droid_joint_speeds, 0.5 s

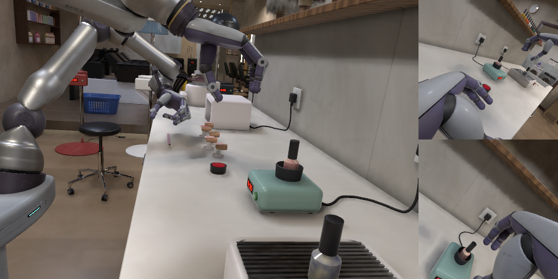R joints -37 34 82 -64 37 59, 636 28 239, 32 3 -95, 93 20 32, 55, tips 17 16 137, 26 87 138, 6 88 138, -15 88 134. L joints 38 19 92 54 78 -47, 403 337 103, -14 -88 -45, -99 16 0, 60, tips 16 -13 137, 26 -90 138, 6 -90 137, -11 -31 88. Camera 679 -611 303, -13 96 -26, 98 16 8

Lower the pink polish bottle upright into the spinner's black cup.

done
